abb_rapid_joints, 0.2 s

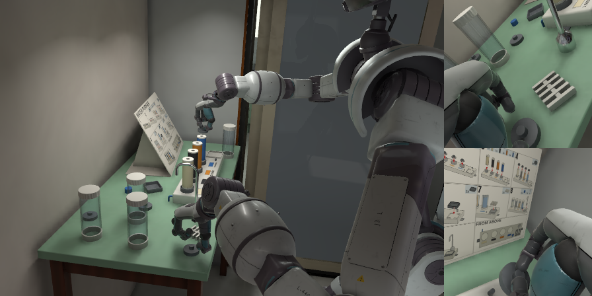R joints 46 72 -31 114 34 -84 79, 650 -533 163, 4 -4 -100, 70 -72 6, 3, tips 24 40 133, 27 70 135, 9 56 78. L joints 37 51 -43 129 30 -63 29, 531 137 26, 4 -2 -100, -86 50 -4, 29, tips 24 -24 133, 25 -92 135, 9 -54 93. Torso joints 497. Base. Camera 315 1028 663, 15 -93 -34, -98 -18 6
T_ROB_R: MoveAbsJ [46.1,71.6,-30.7,113.6,33.8,-84.4,78.6], vmax, fine, tool0;
T_ROB_R: g_MoveTo 2.8;
T_ROB_R: Set_thumb [24.1,39.9,132.5];
T_ROB_R: Set_index [27.2,70.1,135.1];
T_ROB_R: Set_middle [8.9,56.2,78.1];
T_ROB_L: MoveAbsJ [37.0,51.3,-43.3,129.0,29.7,-62.8,29.4], vmax, fine, tool0;
T_ROB_L: g_MoveTo 28.8;
T_ROB_L: Set_thumb [24.3,-23.9,133.3];
T_ROB_L: Set_index [24.5,-92.0,134.7];
T_ROB_L: Set_middle [8.8,-54.3,92.7];
Set_torso [496.9];
Set_base [0.0,0.0,0.0];

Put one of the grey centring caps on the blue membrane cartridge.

T_ROB_R: MoveAbsJ [48.9,71.7,-31.5,118.6,36.8,-85.4,74.5], vmax, fine, tool0;
T_ROB_R: g_MoveTo 0.0;
T_ROB_R: Set_thumb [25.0,47.1,130.0];
T_ROB_R: Set_index [28.5,63.2,131.3];
T_ROB_R: Set_middle [8.9,56.3,78.0];
T_ROB_L: MoveAbsJ [36.9,51.3,-43.4,128.9,29.6,-62.7,29.4], vmax, fine, tool0;
T_ROB_L: g_MoveTo 28.6;
T_ROB_L: Set_thumb [24.4,-24.0,132.8];
T_ROB_L: Set_index [24.8,-92.3,134.5];
T_ROB_L: Set_middle [8.8,-54.3,92.8];
Set_base [0.0,0.1,0.0];
